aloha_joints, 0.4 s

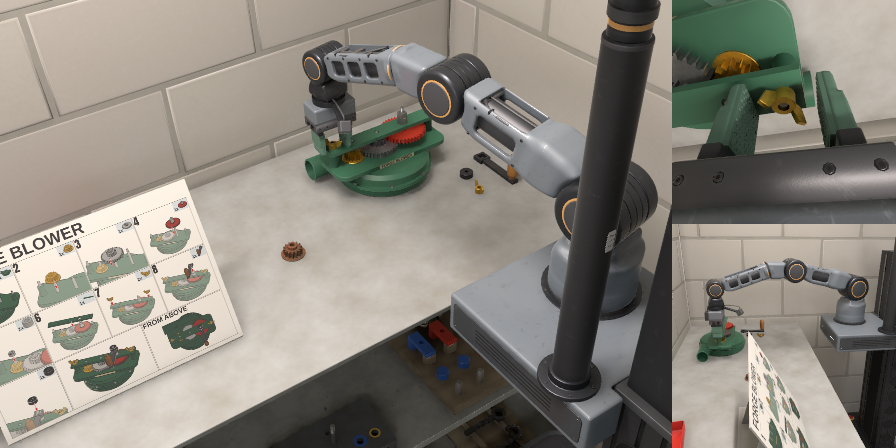R joints -11 67 39 0 73 -167, 685 118 129, 1 0 -100, 4 100 0, 50. Torso joints 583. Base. Camera -552 787 1015, 69 -37 -62, -52 -85 -7
[-0.188, 1.169, 0.686, -0.004, 1.282, -2.909, 0.53, 0.583, 0.000, 0.000, 0.000]

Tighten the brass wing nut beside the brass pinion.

[-0.189, 1.169, 0.684, -0.004, 1.283, -2.909, 0.11, 0.583, 0.000, 0.000, 0.000]
